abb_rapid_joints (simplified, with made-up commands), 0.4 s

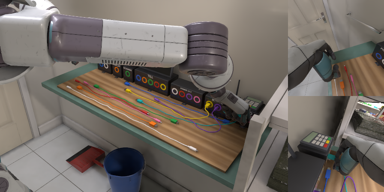R joints 94 51 -121 79 -130 71 -33, 750 -557 53, 29 -5 -96, -6 -100 3, 0, tips 24 48 132, 28 66 135, 9 54 89. L joints 109 50 -128 122 -123 96 -2, 556 330 151, 28 4 -96, 9 -100 -2, 11, tips 24 -36 133, 26 -81 135, 8 -54 93. Torso joints 557. Base. Camera -222 -839 730, 66 55 -51, 64 -77 0
T_ROB_R: MoveAbsJ [94.4,51.1,-120.7,78.6,-129.7,71.2,-33.4], v10, fine, tool0;
T_ROB_R: g_MoveTo 0.0;
T_ROB_R: Set_thumb [23.7,47.8,132.4];
T_ROB_R: Set_index [27.6,66.4,135.0];
T_ROB_R: Set_middle [8.8,54.1,88.6];
T_ROB_L: MoveAbsJ [108.6,49.6,-128.5,121.7,-122.6,96.3,-1.8], v10, fine, tool0;
T_ROB_L: g_MoveTo 11.3;
T_ROB_L: Set_thumb [24.1,-35.9,133.3];
T_ROB_L: Set_index [26.4,-80.6,135.2];
T_ROB_L: Set_middle [8.4,-54.4,92.7];
Set_torso [557.3];
Set_base [0.0,0.0,0.0];

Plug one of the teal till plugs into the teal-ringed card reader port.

T_ROB_R: MoveAbsJ [93.8,49.6,-120.3,76.0,-129.0,70.2,-34.5], v40, fine, tool0;
T_ROB_R: g_MoveTo 0.2;
T_ROB_R: Set_thumb [27.7,67.2,121.0];
T_ROB_R: Set_index [32.4,46.6,121.9];
T_ROB_R: Set_middle [8.9,54.2,83.2];
T_ROB_L: MoveAbsJ [108.2,49.3,-128.5,121.0,-122.4,95.9,-2.1], v10, fine, tool0;
T_ROB_L: g_MoveTo 11.0;
T_ROB_L: Set_thumb [24.3,-36.4,132.5];
T_ROB_L: Set_index [26.4,-80.7,135.3];
T_ROB_L: Set_middle [8.4,-54.5,92.8];
Set_torso [558.1];
Set_base [0.1,0.0,0.0];
